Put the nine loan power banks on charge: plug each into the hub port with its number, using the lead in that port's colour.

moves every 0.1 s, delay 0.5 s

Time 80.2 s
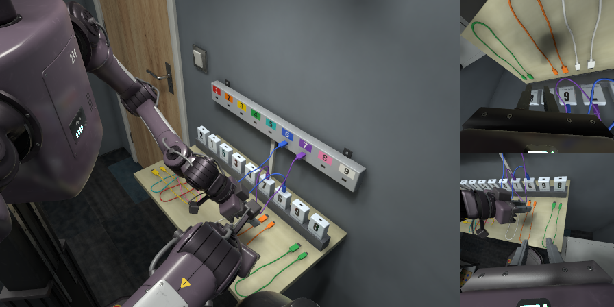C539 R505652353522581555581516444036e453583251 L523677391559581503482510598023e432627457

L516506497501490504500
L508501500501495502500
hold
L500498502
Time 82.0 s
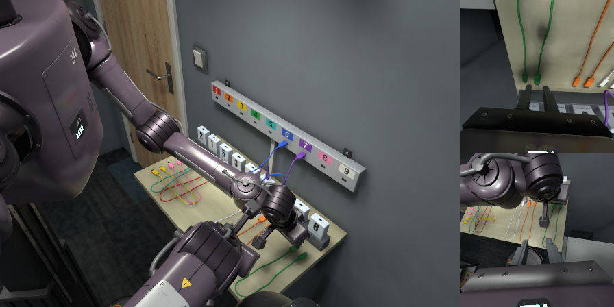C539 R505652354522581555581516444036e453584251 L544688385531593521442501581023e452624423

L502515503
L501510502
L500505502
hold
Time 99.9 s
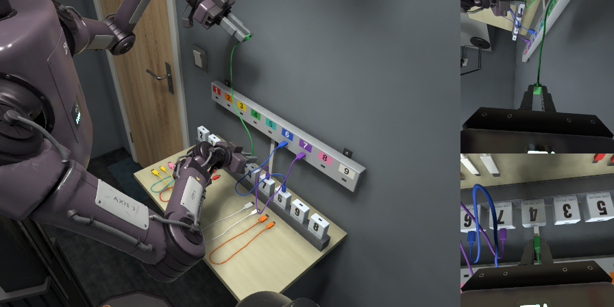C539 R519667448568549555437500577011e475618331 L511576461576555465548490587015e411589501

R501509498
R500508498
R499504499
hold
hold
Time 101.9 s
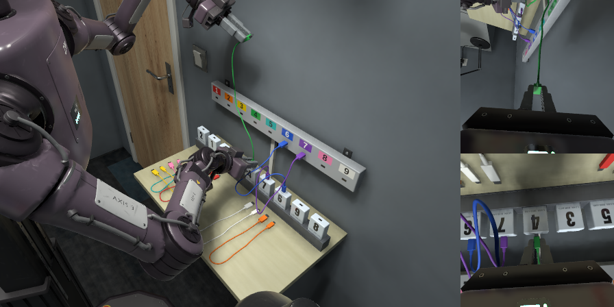C539 R519672448568548555437500578011e474618332 L511576461576555465548490587015e411589501

hold
R500510498
R500512498
R499513498
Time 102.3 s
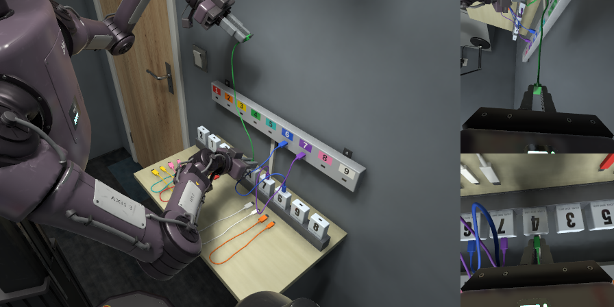C539 R519672448568548555437500578011e474619333 L510576460576555465548490587015e411589501

R499513498
R499510498
R499507498
R500504498
R500502498
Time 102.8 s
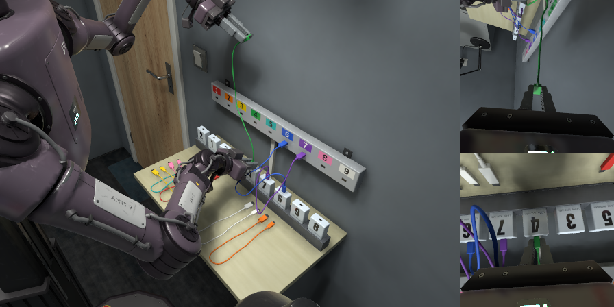C539 R519673448568547556437500578011e473619333 L510576460576555465548490587015e411589501

hold
hold
hold
hold
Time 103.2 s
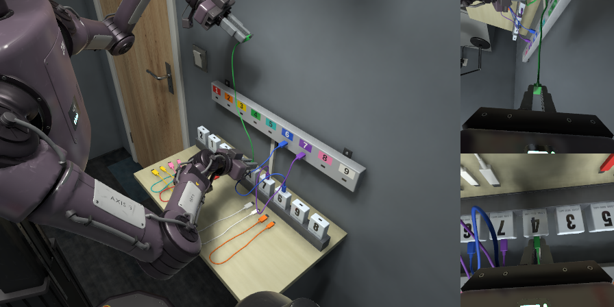C539 R519673448568548555437500578011e473619333 L511576461576555465548490587015e411590501

R499501498500500500513
hold
hold
hold
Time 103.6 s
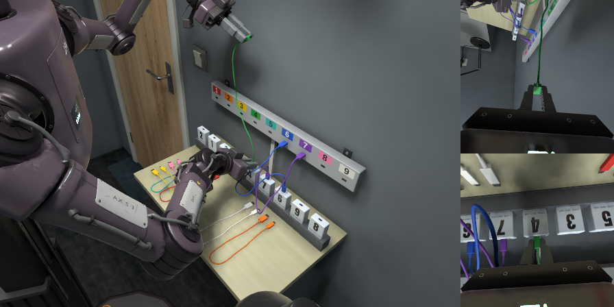C539 R519673448568549555437500577011e474619333 L511576461576555465548490587015e411589501

R498498498
R493494495
R488488490499500500500
R483479485498500502500
R479471482497500505500e502499479
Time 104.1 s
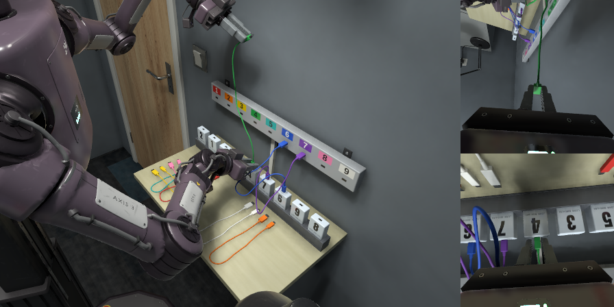C539 R519673447568549555437500577024e474619333 L511576461576555465548490587015e411589501

R477464480494500508500e498501478
R476461477492500510500e494504478 L499500498
R479466466493499508500e490505470 L499506497499497504500e502493503
R484477454496498505512e486504458 L499513496499494510500e503483506
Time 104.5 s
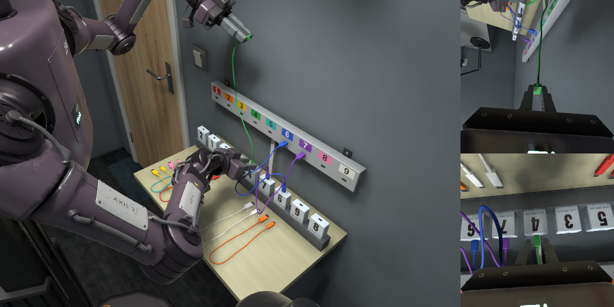C539 R516670445567550555437501577024e475618328 L511576461576555465548490587015e411589501

R491491448500498501500e489495449 L499519494499490515500e505472509
R496502447502498498500e493485447 L500524492498487518500e508464509
R498507452503497497500e493481451 L500526493499485518500e511462507
R500507459504497497500 L499527496499484517500e514463503
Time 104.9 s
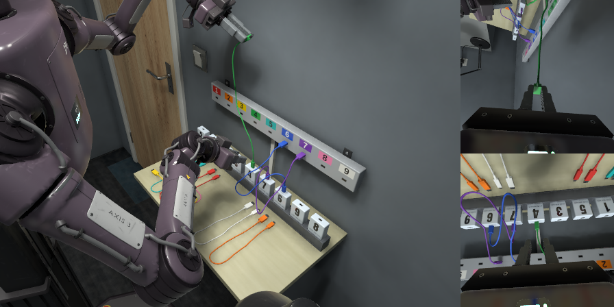C539 R507656437561561550436500577024e474619320 L511576461576555465548490587015e411589501

R500507463504497497500 L497528497500483517500e517464500
R500507458504497497500 L497536498500480517500e523466496
R502508449506496497500 L498547499501474518500e531471490
R503510444507495497500 L499556502501472515500e529480489
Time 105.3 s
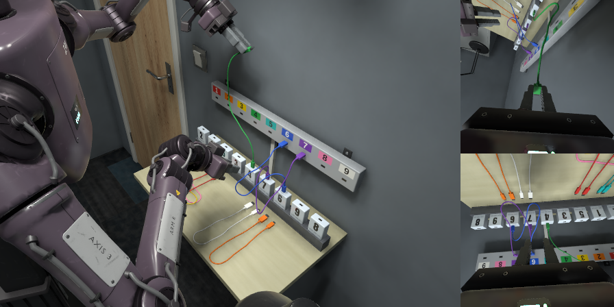C539 R502652414558563552434500575030e469614293 L511586458565572475533503594015e414574505

R505510443507494496500 L501560505502472509500e523485490
R504509448507494496500 L500561508502474505500e521492490
R503507457506495497500 L499558510502476502500e521505490
R501505468505497498500 L498555510502478501500e523515490
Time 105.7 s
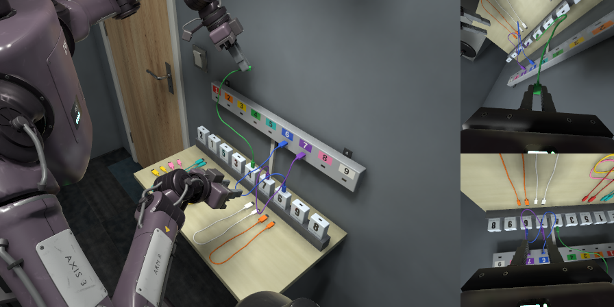C539 R503655396558557559430498571036e464601273 L511601458549586492503508600015e423560504

R501503478503498498500 L498550509503480500500e522518489
R500502488 L501538508502485499500
R500501495501499499500 L505525508501491500500
L504513506501496500500
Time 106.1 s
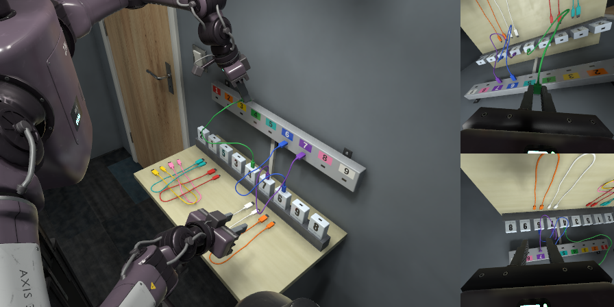C539 R505659372555547569424494565036e456585260 L512626460537592512462504592015e432556500

R498499501500500500500 L501504502
R498499501 L499500501
hold
hold
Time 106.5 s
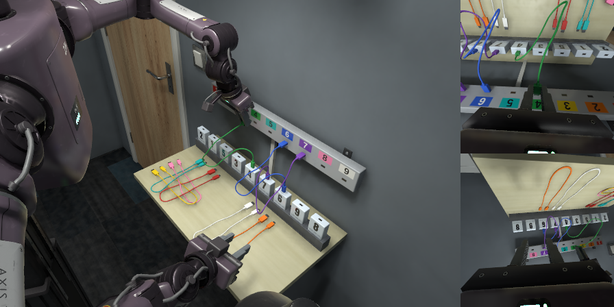C539 R506661364554543572422494562036e454581258 L513646464532592524439501579015e439563496

hold
hold
hold
R499500501 L498499501
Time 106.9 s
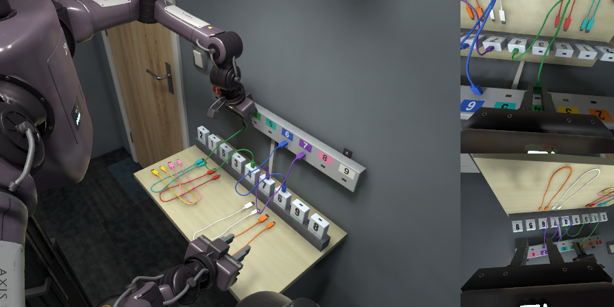C539 R506661364554543573422493562036e454581258 L514648465532591525437500578015e440564495

R499500502 L498499502
hold
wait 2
L500499503
L502499505500499500500
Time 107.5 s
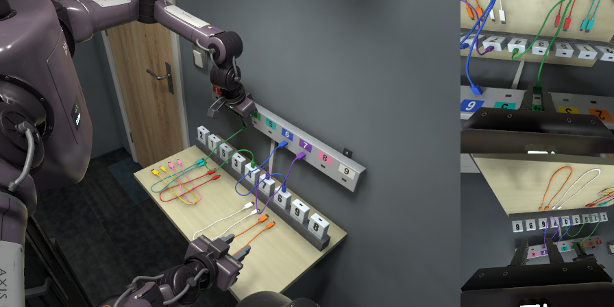C539 R506661364554543573422493562036e454582258 L514648465532591525437500578015e439564495

L502499505
L501499503
hold
hold
L499500500
